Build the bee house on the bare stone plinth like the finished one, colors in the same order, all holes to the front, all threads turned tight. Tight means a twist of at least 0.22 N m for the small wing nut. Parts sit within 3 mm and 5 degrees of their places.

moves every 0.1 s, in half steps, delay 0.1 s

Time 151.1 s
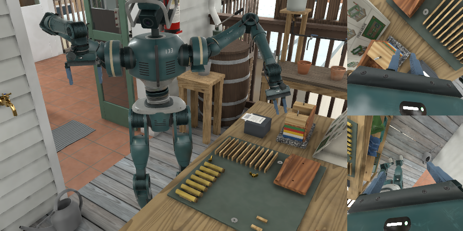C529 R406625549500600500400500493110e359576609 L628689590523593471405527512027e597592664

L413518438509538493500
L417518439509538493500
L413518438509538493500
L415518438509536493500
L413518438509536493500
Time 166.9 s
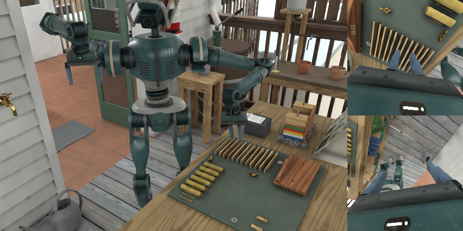C529 R406625549500600499400500493110e359575609 L567703555517598490410519539027e606639617

L440514451491464505500
L442512452494464504500
L442512452494464504500
L442514452491464505500
L442514452491462505500
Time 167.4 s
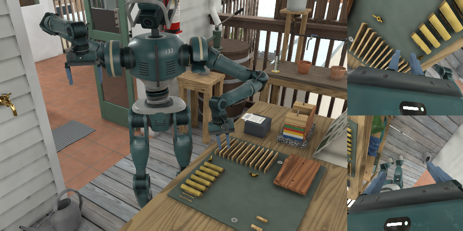C529 R406625549500600500400500493110e359576609 L551707542517598490402517505027e596649599

L442512452493464506500
L442512452494464504500
L442512452494464504500
L442512452491464505500
L444512453491464505500
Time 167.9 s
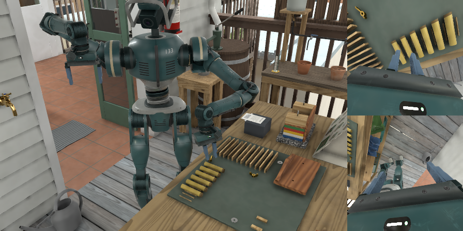C529 R406625549500600500400500493110e359576609 L535710529517598490406513470027e582657585

L442514452492464503500
L442512452494464504500
L442512452493464506500
L442512452491464505500
L442514452492464503500
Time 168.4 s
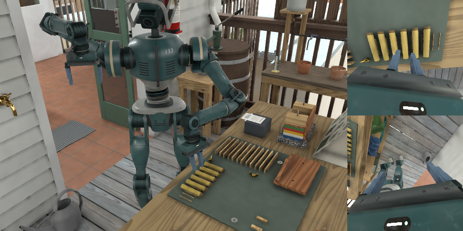C529 R406625549500600500400500493110e359576609 L520714516516598489421507439027e564661574

L445512455494466504500
L455510464494472504500
L467506471494480504500
L483504484497490501500
hold
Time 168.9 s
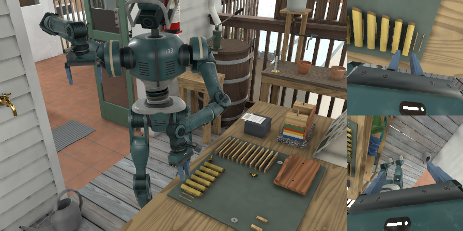C529 R406625549500600500400500493110e359576609 L507717505517598489441501419027e547661568

hold
hold
L498520506
L494540510497502501500
L494546510
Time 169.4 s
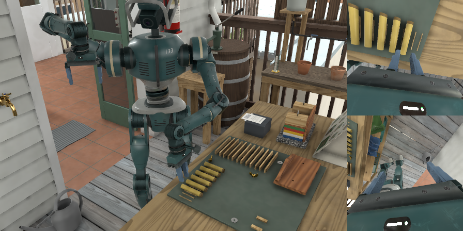C529 R406625549500600500400500493110e359576609 L506718505517598488442500418027e546661568

L496542505
L498540504
L499534502
L500520500
hold
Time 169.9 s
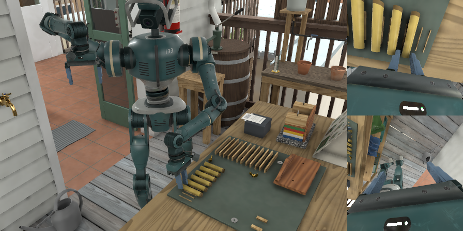C529 R406625549500600500400500493110e359576609 L505730507516598487442499419027e544666570

hold
L500500500500500500473
hold
hold
hold
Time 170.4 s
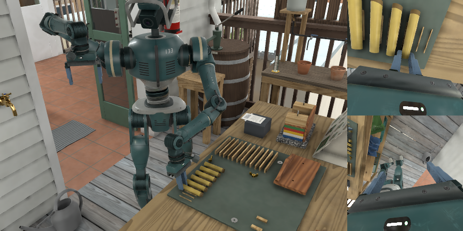C529 R406625549500600500400500493110e359576609 L505731507516598487442499419019e544666570

hold
hold
L500476500
L503452503
L524440516
L546444535
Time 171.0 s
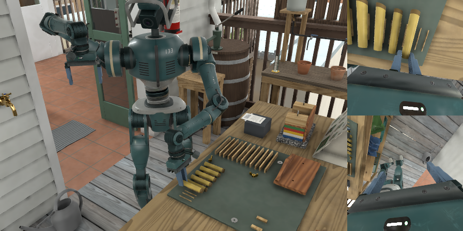C529 R406625549500600500400500493110e359576609 L505724507516598487441499419019e546664570

L568456550502498501500
L579468559
L584476563
L586476564501498498500
L585476566
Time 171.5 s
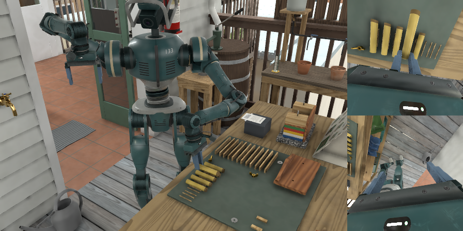C529 R406625549500600500400500493110e359576609 L525714521516598487442499418019e568663578

L585476566
L583478565
L583478565503498499500
L581478564
L581478564
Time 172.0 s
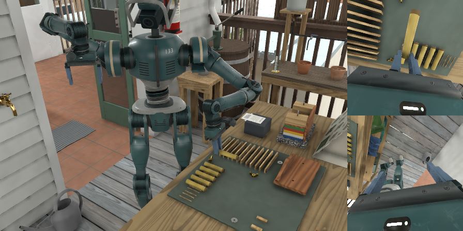C529 R406625549500600500400500493110e359576609 L548707539517598488443500418019e590658596

L582478567
L581478566500498500500
L582478567
L581480566502498501500
L581480566
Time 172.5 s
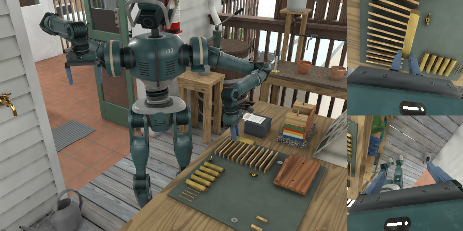C529 R406625549500600500400500493110e359576609 L570701557517598488444500417019e606643619

L580480568
L580480568
L582480569501498498500
L582480569
L580482568502498501500e470412566
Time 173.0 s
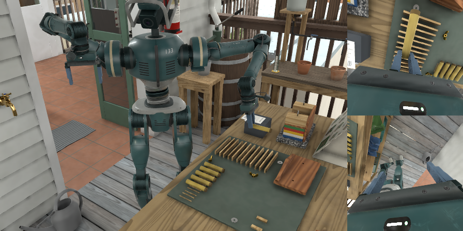C529 R406625549500600500400500493110e359576609 L592695575517598489445500416019e609614643

L582482569e466426566
L582482569
L579482570501498498500
L579482570
L579484570
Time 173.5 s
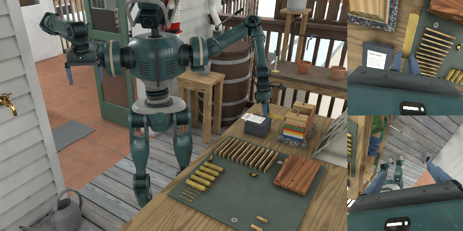C529 R406625549500600500400500493110e359575609 L613690594517598489447500415019e599594660

L581484571
L579484570503498499500e476492537
L578484572
L576486571
L578486572500498500500
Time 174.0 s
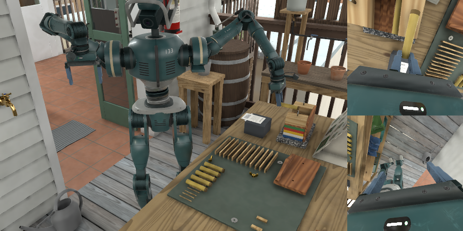C529 R406625549500600500400500493110e359576609 L635686613518598490448501415019e592590670

L575488570
L567494563
L550512547
L531530528
L515542511
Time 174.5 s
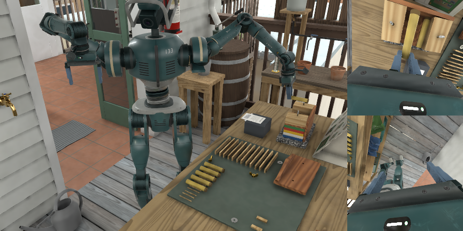C529 R406625549500600500400500493110e359576609 L652686629518598490448501414019e591594675

L506542502e513520495
L500528500
hold
hold
hold
hold
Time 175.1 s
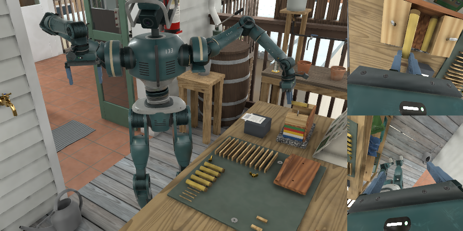C529 R406625549500600500400500493110e359576609 L653693630518598490448501414019e594598674

hold
L501522498
L502546496
L502550496498502499500
L501542498
L499532502
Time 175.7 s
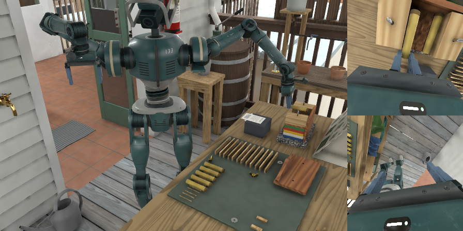C529 R406625549500600500400500493110e359576609 L653700629518598490448501415019e596601672

L501524503500500500510
L502512501
hold
hold
L497500503
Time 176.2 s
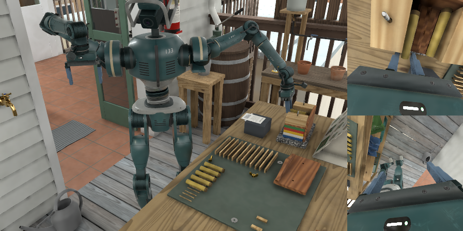C529 R406625549500600500400500493110e359576609 L654706630518598489448500415029e598603670

L482498512
L468498519
L477498514
L491498505
hold
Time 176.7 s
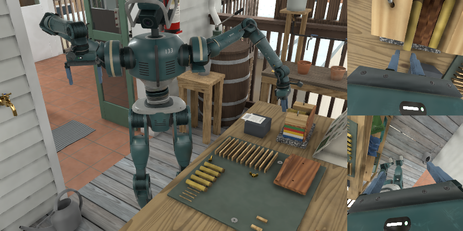C529 R406625549500600500400500493110e359576609 L649705633518598489448501415029e596601672

L500500500500498500471
Le500506504
hold
hold
hold
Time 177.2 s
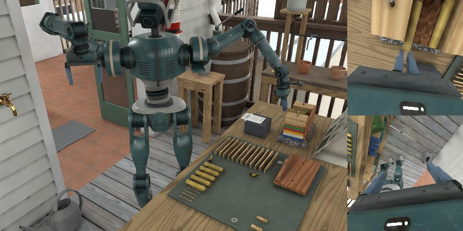C529 R406625549500600499400500493110e359575609 L649705633518598490448501414006e596601673

hold
L503500499
L511500494
L521500487
L524500484
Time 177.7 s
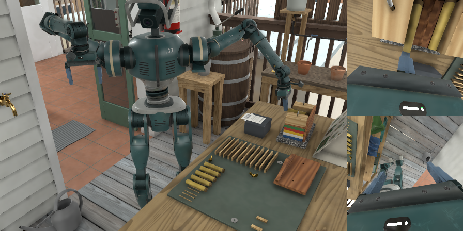C529 R406625549500600500400500493110e359575609 L651705632518598490448501414000e596601673

L523498486
L515498491
hold
hold
hold
L492474508502502501527
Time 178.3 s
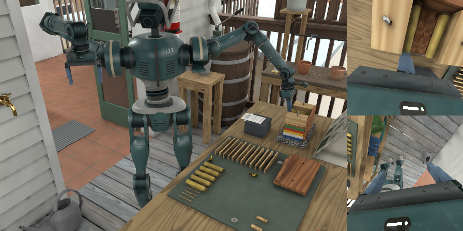C529 R406625549500600500400500493110e359575609 L654705629518598490448501414000e598604670

L485446511
L478422501
L470414488
L451446462501500503500e480468507
L430488440
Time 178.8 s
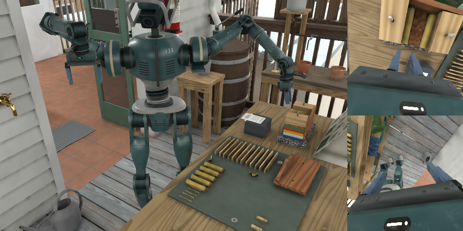C529 R406625549500600499400500493110e359575609 L650690629518598490448501415027e592595675

L421512430501502503500
L417518428503502503500
L418518431502502505500
L415520430e521504465
L417520428e525514465
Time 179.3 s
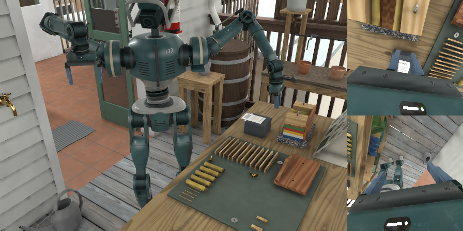C529 R406625549500600500400500493110e359575609 L629691612515599492446501416027e593590668

L417520428501502503500e530524460
L419518429e533532457
L416520430500500504500e536544456
L418518431500500504500
L418518431
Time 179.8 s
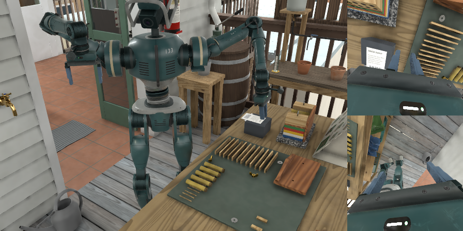C529 R406625549500600499400500493110e359575609 L607696593513599493446501416027e601597657

L420518432501502503500
L420518432501502503500
L418518431501500503500
L418518431501500503500
L418518431501502503500
